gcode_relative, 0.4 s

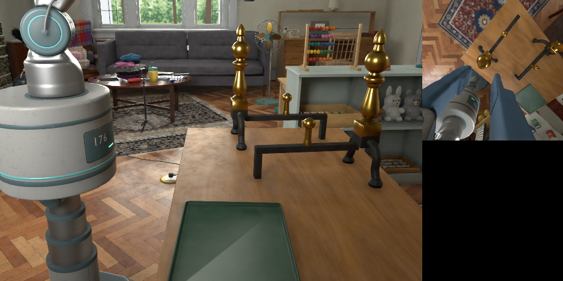R 521 278 460, 0 0 -100, 69 -73 0, 41. Base. Camera 765 -894 439, -28 90 -34, 96 29 0

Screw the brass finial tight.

G91 G1 X0.1 Y-1.0 Z11.9
